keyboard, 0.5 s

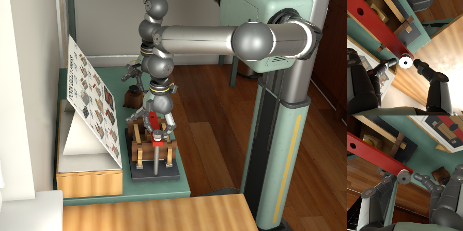R -40 888 1505, -1 100 -1, -72 0 70, 38, tips 0 -29 145, 23 103 129, 0 27 147, -23 102 129. L 2 887 1258, 0 100 0, 81 -1 -58, 37, tips 0 28 145, 23 -101 131, 0 -26 146, -23 -101 131. Base. Camera 1078, 3 55 84, 100 -6 0

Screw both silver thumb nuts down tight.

R> r1 s1 q56 x10 thumb 0 5 0 middle 0 -5 0 L> s1 q56 x9 thumb 0 -5 0 middle 0 4 0
